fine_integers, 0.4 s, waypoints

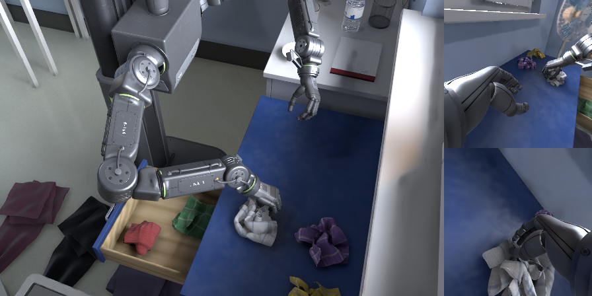R 479 -314 130, 0 -1 -100, 97 26 0, 12, tips 13 27 104, 18 52 105, 4 51 105, -11 52 102, -24 50 92. L 492 -48 260, -39 -55 -74, -82 58 0, 29, tips 13 -19 104, 18 -60 105, 3 -60 105, -10 -61 102, -23 -63 92. Base. Camera 606 -992 1217, -23 60 -77, 95 32 -3
47891,-31362,13036,19131,24862,-122,1230,1278,2682,10444,1806,5244,10503,358,5099,10509,-1051,5224,10188,-2372,5040,9160,49237,-4826,26015,11275,-21775,4291,2900,1294,-1874,10401,1778,-6049,10508,330,-6021,10489,-1040,-6078,10189,-2290,-6297,9172,0,0,0

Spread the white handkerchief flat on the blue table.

47891,-31363,13037,19131,24862,-122,0,1284,3354,10448,1807,4612,10510,357,4290,10524,-1052,4488,10192,-2311,4241,9166,49238,-4819,26014,11274,-21776,4294,2940,1304,-1845,10406,1776,-6015,10496,332,-6026,10486,-1042,-6070,10190,-2282,-6225,9148,-16,-7,-2
